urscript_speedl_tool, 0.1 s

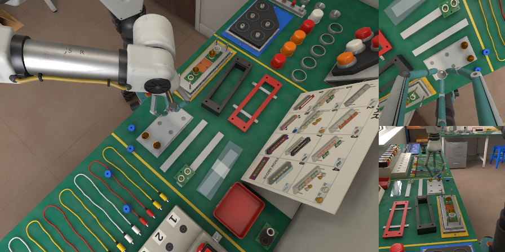R -69 599 290, 0 100 0, -99 0 17, 24, tips 0 -19 199, 16 9 199, -16 9 199. Base. Camera 1483, -1 93 36, 100 1 0

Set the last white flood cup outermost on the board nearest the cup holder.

speedl(in_tool([-0.234, -0.055, -0.014, 0.00, 0.00, 0.00]), a=5)
rq_move(241)
set_thumb([0.000, 0.000, 0.000])
set_index([0.000, 0.000, 0.000])
set_middle([0.000, 0.000, 0.000])
set_base([0.000, 0.000, 0.00])
